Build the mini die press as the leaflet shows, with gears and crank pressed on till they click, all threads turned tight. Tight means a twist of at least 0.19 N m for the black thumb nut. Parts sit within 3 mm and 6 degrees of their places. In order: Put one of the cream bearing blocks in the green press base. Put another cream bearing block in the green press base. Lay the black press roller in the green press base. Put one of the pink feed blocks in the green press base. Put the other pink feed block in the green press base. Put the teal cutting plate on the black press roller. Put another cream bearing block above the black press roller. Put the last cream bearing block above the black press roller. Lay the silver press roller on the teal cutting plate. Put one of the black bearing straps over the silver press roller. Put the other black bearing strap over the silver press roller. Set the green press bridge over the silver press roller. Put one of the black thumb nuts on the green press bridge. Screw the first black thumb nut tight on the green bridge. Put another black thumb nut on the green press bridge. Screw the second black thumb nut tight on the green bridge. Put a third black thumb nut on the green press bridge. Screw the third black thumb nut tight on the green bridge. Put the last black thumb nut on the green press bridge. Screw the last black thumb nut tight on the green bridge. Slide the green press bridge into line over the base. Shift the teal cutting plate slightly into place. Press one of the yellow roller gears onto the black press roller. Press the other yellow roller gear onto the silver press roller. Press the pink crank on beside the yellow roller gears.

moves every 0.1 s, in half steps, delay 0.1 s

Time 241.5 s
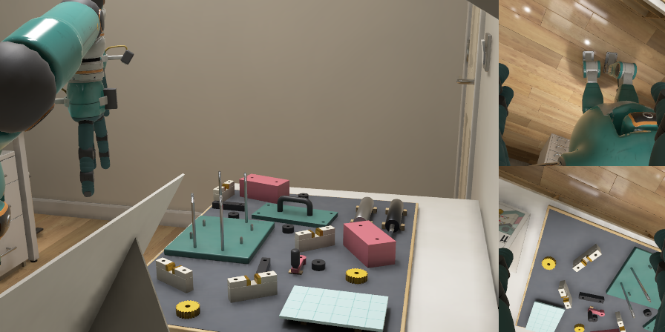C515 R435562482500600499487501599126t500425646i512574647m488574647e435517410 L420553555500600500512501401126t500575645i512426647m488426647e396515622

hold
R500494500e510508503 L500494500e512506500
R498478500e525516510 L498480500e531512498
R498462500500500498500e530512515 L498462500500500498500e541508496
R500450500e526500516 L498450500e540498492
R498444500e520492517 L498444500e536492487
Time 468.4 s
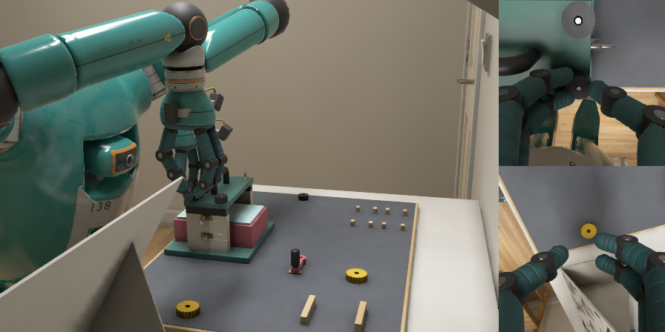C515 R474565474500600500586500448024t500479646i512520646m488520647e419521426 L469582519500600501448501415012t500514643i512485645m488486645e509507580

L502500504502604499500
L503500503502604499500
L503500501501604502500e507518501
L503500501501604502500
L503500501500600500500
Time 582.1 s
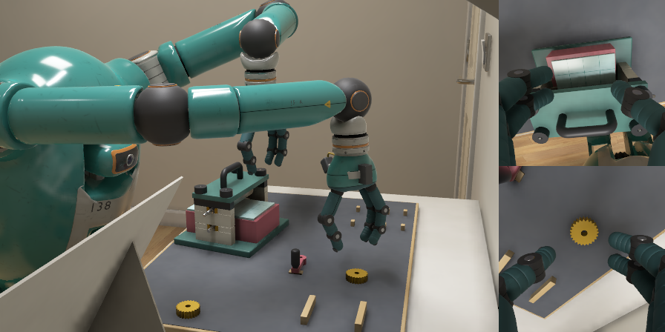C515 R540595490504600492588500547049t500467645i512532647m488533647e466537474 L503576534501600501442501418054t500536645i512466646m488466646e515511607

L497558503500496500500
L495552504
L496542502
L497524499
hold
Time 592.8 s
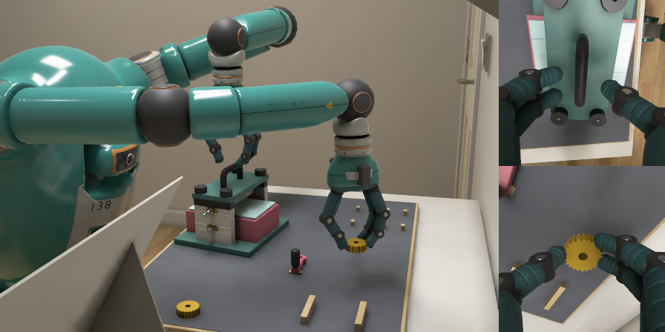C515 R538592490503600497596498528026t500477645i512519646m488522646e465536471 L487575544500600501411500546036t500527646i512474647m488474646e516514613

R431480512534512497500t500514495m500489497 L500518500t500495500
R427492514539514498500t500515494i500488496m500487496 Lt500495500i500505500m500504500
R423500516539514498500t500517494i500487496m500486496e433526403 L500500500t500495500i500506500m500504500
R423502516539514498500e431528413 Lt500495500i500505500m500504500
R424502517539514498500 Lt500495500i500506500m500504500
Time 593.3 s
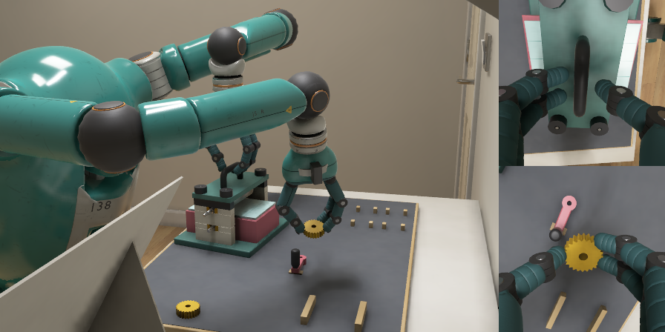C515 R519589495508596528598488514026t500478645i512519646m488522646e448541444 L487577544500600500411500547022t500519646i512482647m488480646e516514613

R423504516538514500500 Lt500495500i500506500m500504500
R426500517537514498500 Lt500495500i500506500m500504500
R426502517539514498500 Lt500495500i500503500m500504500
R425502515539514498500 Lt500495500i500500499m500504500
R425502515537514498500t500515495i500489496m500487496e409528456 Lt500500499i500500499m500504500
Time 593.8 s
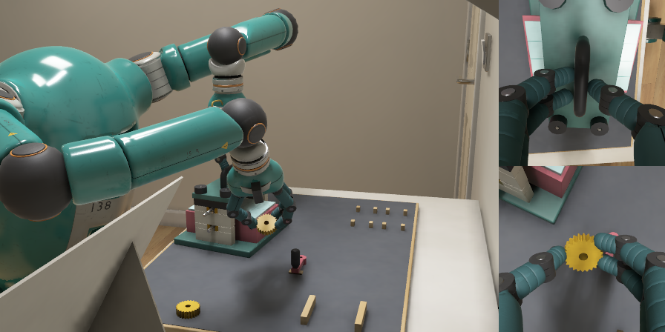C515 R499590500516581557599483496026t500478645i512519646m488522646e426551428 L487577544500600500411500546011t500513646i512486647m488485646e516515613

R426504517537512498500t500517494i500487496m500486496e407520461 Lt500500499m500501500
R428502516537512498500t500515495i500489496m500487496e406522468 L500502500t500488495i500512496m500508497
R425504515537514498500t500517494i500487496m500486496 L500506500t500476489i500520492m500516493
R428504516536514497500 L500508500t500470482i500526488m500523489
R435506517536512497500 L500510500
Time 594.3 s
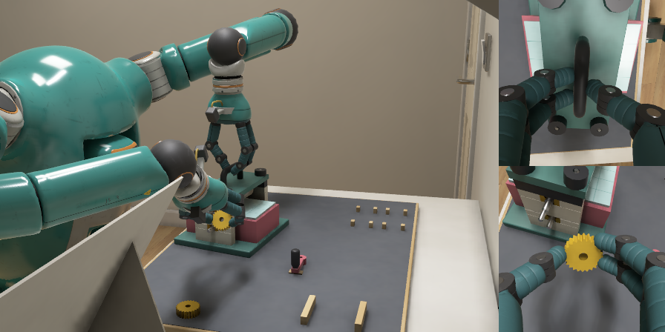C515 R481590504525560576597485480026t500478645i512519646m488522646e406556420 L487577544500600500411500546007t500511645i512487646m488487646e516515613

R448510515536512497500t500515495i500489496m500487496 L502512499
R468516512536514497500t500513496i500490497m500488497 L502512499t500472483
R486520513537514498500t500511496i500491497m500490497
R500522513537512498500t500512496
R504526514536514497500
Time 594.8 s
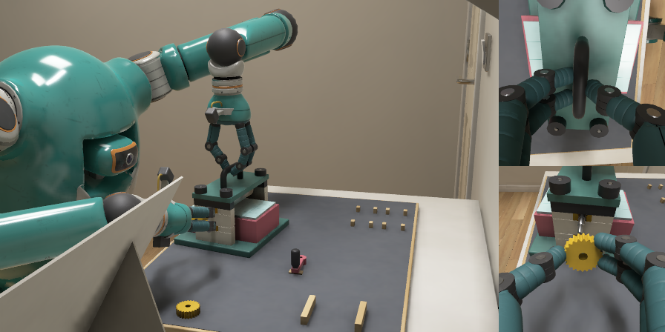C515 R471593509538529588592493463026t500477645i512519646m488522647e384570422 L487577544500600500411500546006t500510644i512487646m488487646e516515613

R508534516533514496500
R511540519530512497500e478586543
R511538519519506498500e494562534
R509534515
R507520510
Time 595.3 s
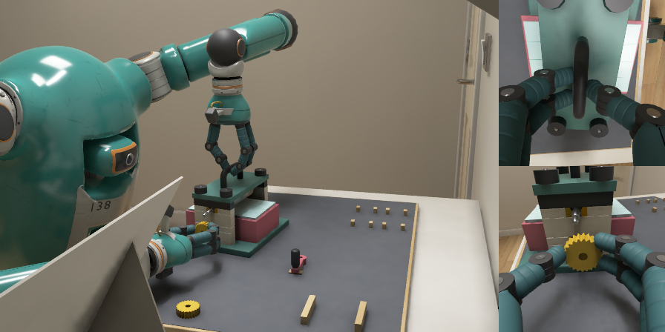C515 R473601514546508589589500454026t500477645i512519646m488522647e380589431 L487577544501600500411500546006t500510644i512487646m488487646e516515613

R502508504
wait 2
R502500499
hold
R504500498
hold
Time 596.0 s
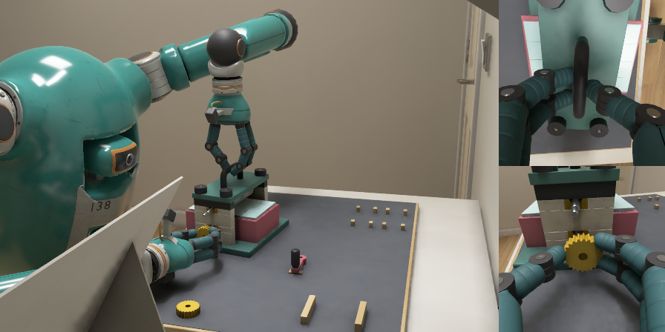C515 R474602514545509589589500454026t500477645i512519646m488522647e380590431 L487577544501600500411500546006t500510644i512487646m488487646e516515613

Lt500473484m500523489
R502502499
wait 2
R500498509501504502500
R498496519499506503500
R501496522
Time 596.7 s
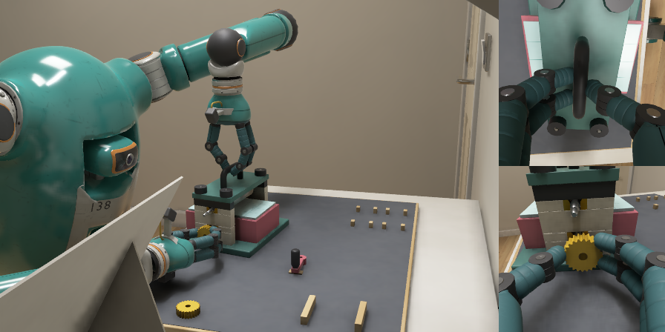C515 R474602516547509588588500453026t500477645i512519646m488522647e380590431 L487577544501600500411500546006t500510644i512487646m488487646e516515613

R506498517
R507500510
hold
hold
hold
R505500506t500520492i500485494m500483494
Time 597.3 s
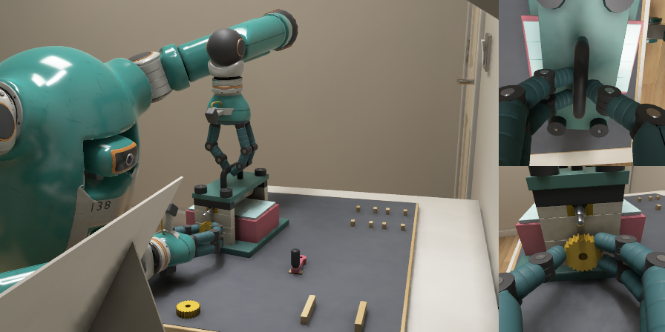C515 R474602519548510587588500452026t500477645i512519646m488522647e382589431 L487577544501600500411500546006t500510644i512487646m488487646e516515613

R509500515t500530486i500477490m500475490
R511500519t500532484i500476489m500474489
R509502515
R511502519t500534482i500474489m500470487
R512504521t500538478i500474488m500467485
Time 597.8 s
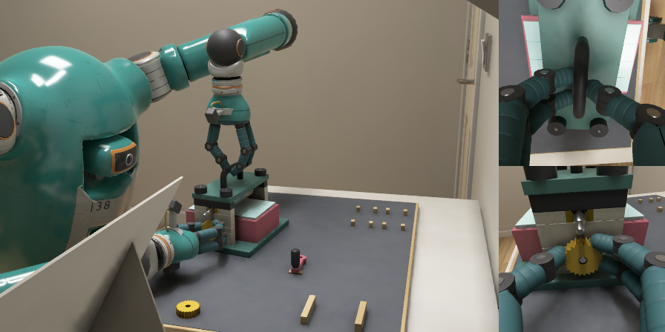C515 R476602521548510587588500452023t500479644i512515645m488522646e385590431 L487577544501600501411500546006t500510644i512487646m488487646e516515613

R511504519t500541474i500470484m500465483
hold
Ri500470485
R510506517t500540475
hold
R514506520
R515506524
hold
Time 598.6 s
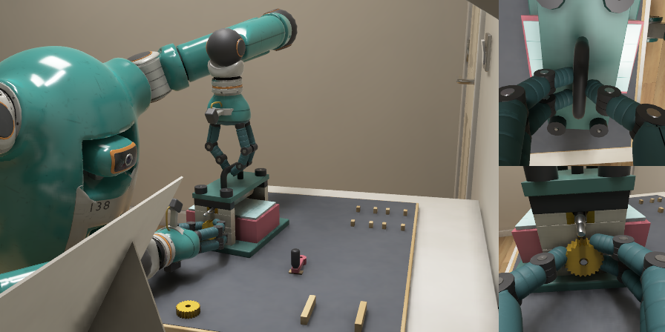C515 R476601522547510588588500452022t500480643i512515644m488522646e386590431 L487578544501600501411500546006t500510644i512487646m488487646e516515613

hold
R515506524
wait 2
R512504516t500535480i500474487m500468486 Lt500474485i500525488m500524488
R507502510t500531485i500478491m500472489
R503502503t500526489i500482493m500477492
R501502497t500520493i500487496m500481494
R497502495t500518494i500489497m500484495
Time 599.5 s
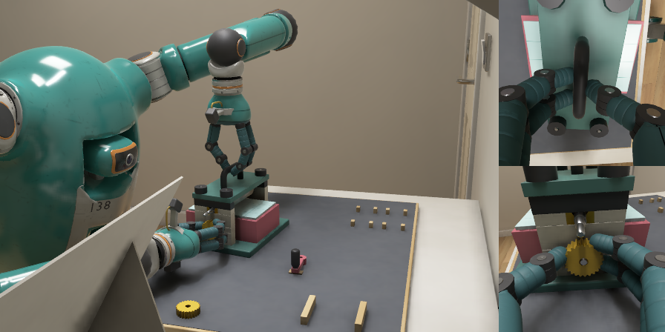C515 R476601522548510587588500452023t500479644i512515645m488522646e385590431 L487577544501600500411500546006t500510644i512487646m488487646e516515613

R496502491t500516495i500490497m500486496
Rt500515495i500490497m500486496
R499502494t500512496i500493498m500489497
Rt500513495i500492497m500488496
hold
Rt500510497i500494498m500491498
Rt500503499i500498499m500497499
Rt500499500i500501500m500501500
Rt500498500i500502500m500502500
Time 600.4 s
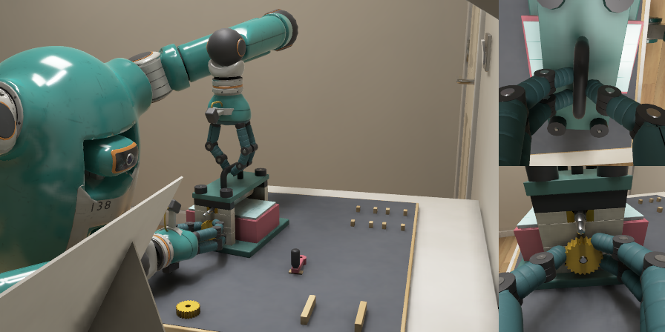C515 R476601521547510587588500452026t500477645i512517646m488524647e384590431 L487577544501600500411500547006t500510644i512487646m488487646e516515613

Rt500497500i500503500m500503500
Rt500496500i500504500m500504500
Rt500494500i500511500m500504500
Rt500496500i500509500
hold
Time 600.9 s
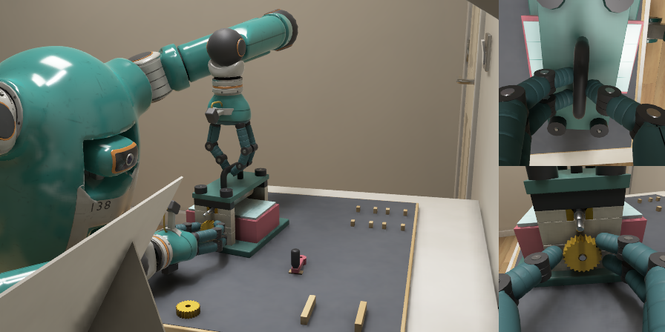C515 R475601520548510587588500452036t500472645i512522646m488528647e384590431 L487577544501600500411500547006t500510644i512487646m488487646e516515613

hold
hold
hold
R491500480
R481496463e464486494
R480476461e467472486
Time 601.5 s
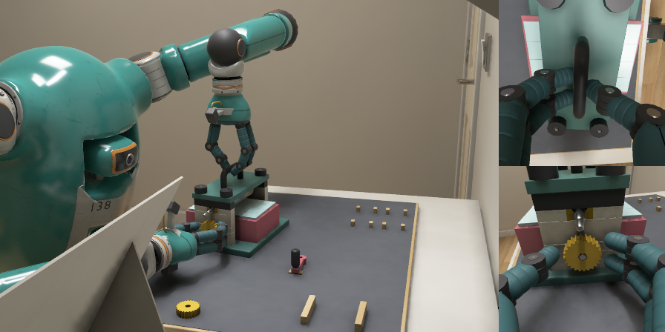C515 R474601517548510587588500452042t500470645i512529646m488529647e380588430 L487577544500600500411500547006t500510644i512487646m488487645e516515613

R488454468498500501500e482456475
R495450469487500506500e499426461
R499458465476500511500t500496500i500504500m500503499e513396452
R501474460472500515500e518386459
R502490457469500519500
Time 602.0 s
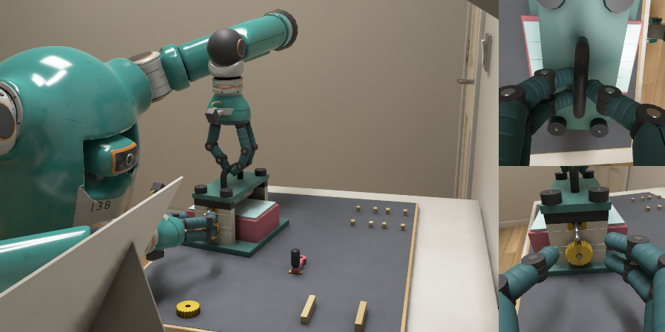C515 R471591508547523585588499452045t500468645i512530646m488530647e380567421 L487578544501600500411500546006t500510644i512487646m488487645e516515613

R502498457467500520500
R502502457466498518500
R502502457466498518500
R502502457466500518500
R502502457466500518500
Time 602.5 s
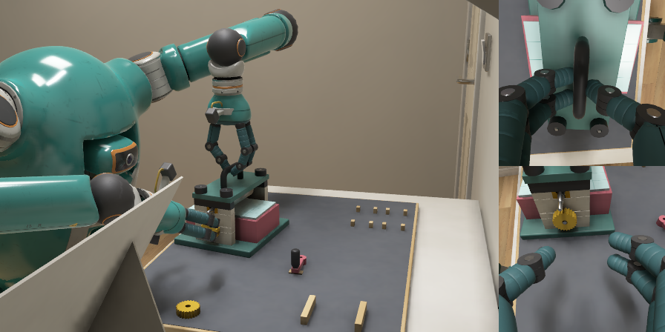C515 R471592498540552575588500453048t500466645i512532646m488532646e384549418 L487578544501600500411500546006t500510644i512487646m488487645e516515613

R502502457465500520500
R502502457465500520500
R501502460466500518500
R501504460466500518500
R503504459466500518500
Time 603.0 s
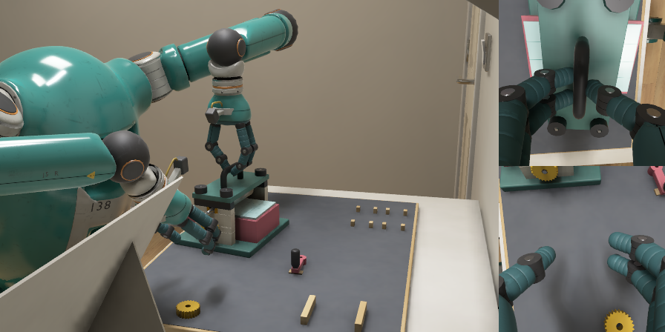C515 R471593484528581552588500452049t500466645i512532646m488532646e391540417 L487578544501600500411500546006t500510644i512487646m488487645e516515613

R503504459467500520500
R502504462467500520500
R502504462465500519500
R503504459465498519500
R503504459466498518500
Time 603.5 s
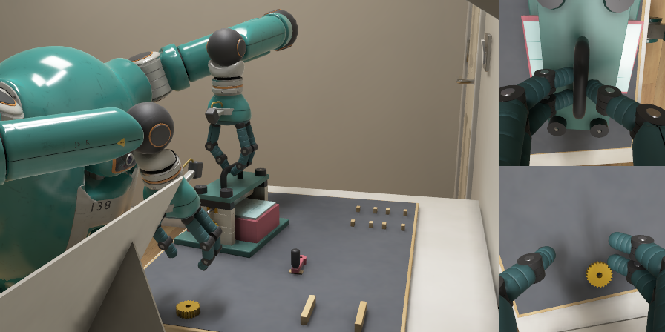C515 R471594473513596523588500452049t500466645i512532646m488532646e402539419 L487578544501600500411500546006t500510644i512487646m488487645e516515613

R502506462468500517500
R503506468472500515500
R503502474477500513500 Lt500474486m500524487
R502502486
R500502496496500502500
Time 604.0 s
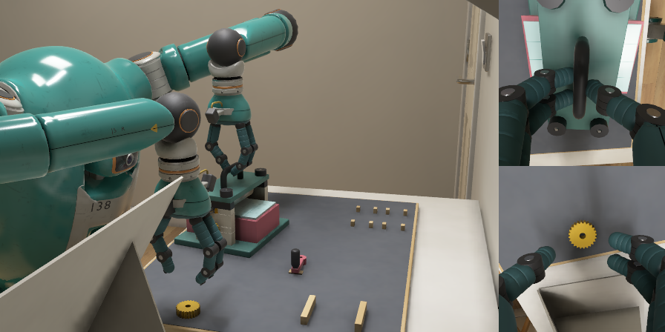C515 R471595464500600499588500453049t500466645i512532646m488532646e411538421 L487578544501600500411500546006t500510644i512487646m488487645e516515613

hold
L500510500
hold
hold
hold
R498502501
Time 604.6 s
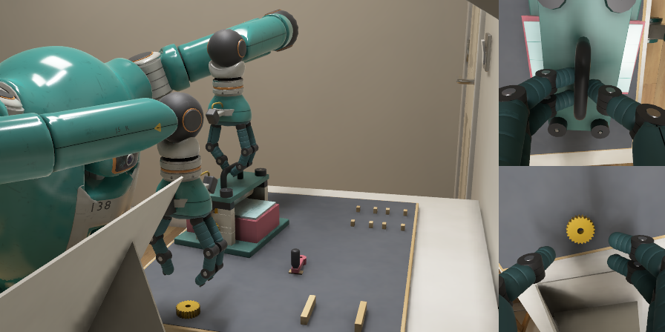C515 R471595463499600498588500453049t500466645i512532646m488532646e411538421 L487578544501600500411500546006t500511645i512489646m488488644e516515613

hold
Lt500473485m500522489
hold
Lt500478487m500519490
R499512503
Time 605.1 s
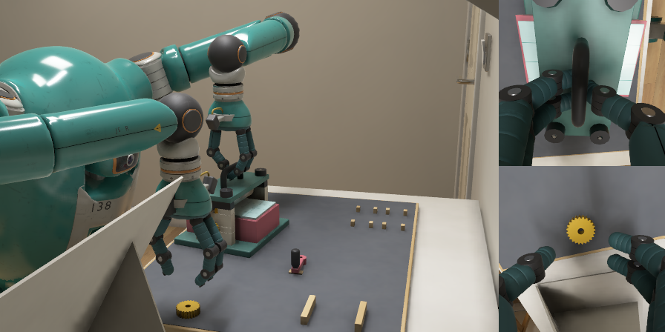C515 R471595463499600498588500453049t500466645i512532646m488532646e411538421 L487580544500600501412500547000t500505643i512494644m488493643e517516612

R500534504e505508502
R500548504 Lt500476484i500519490m500516492
R501548502
R500544500
R500538500
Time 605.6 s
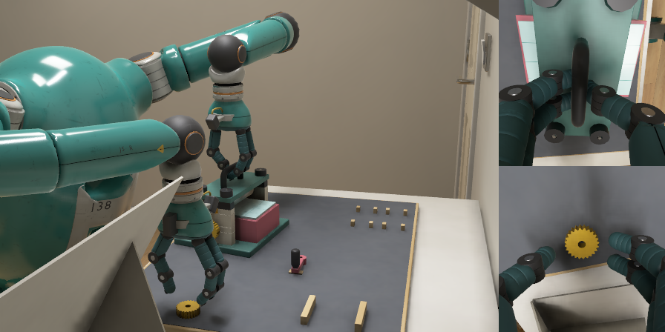C515 R471606464499600498588500453049t500466645i512532646m488532646e412542421 L487580544500600501411500547000t500505643i512494645m488494644e517516612

R498528501
hold
hold
Rt500504500i500497500m500496500
Rt500505500i500496500
Rt500505500i500496500m500496500
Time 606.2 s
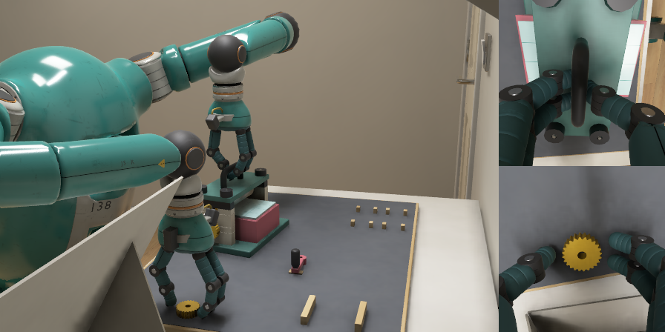C515 R471609464499600498588500453046t500468645i512531646m488530646e412544421 L487580544500600501411500547000t500505643i512495645m488494644e517516612

Rt500505500i500496500m500496500
Rt500505500i500496500m500496500
Rt500505500i500496500m500496500
Rt500505500i500496500m500496500
Rt500505500i500496500m500496500
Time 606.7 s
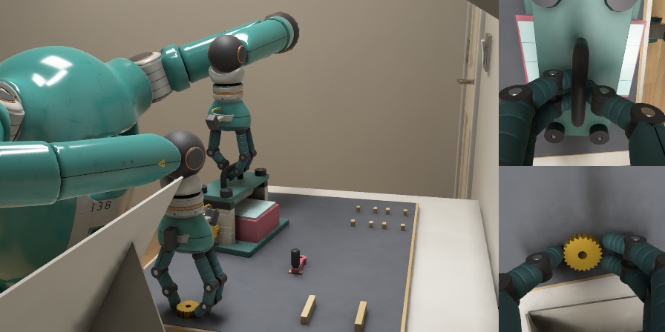C515 R471609464499600498588500453032t500476645i512525646m488525646e412544421 L487580544500600501411500547000t500505643i512495645m488494644e517516612

Rt500499500i500496500m500501500
Rt500499500i500496501
Rt500501500i500501501m500499500
Rt500509498i500498499m500495499
Rt500512496i500494497m500492498
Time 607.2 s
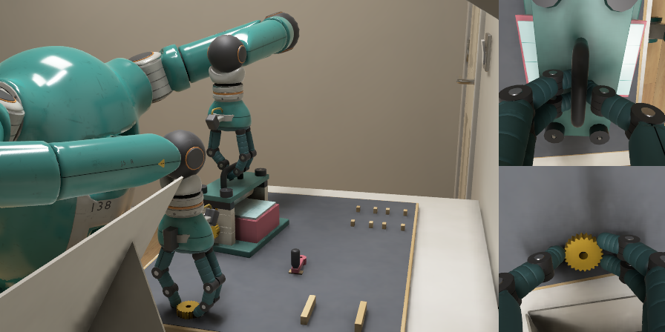C515 R471609464499600498588500453030t500476646i512522647m488525646e412544421 L487580544500600501411500547000t500505643i512495645m488494644e517516612

Rt500508497i500495498m500493498
Rt500508497i500494498m500491498
Rt500510497i500493498m500490497
Rt500511496m500489497
Ri500493498
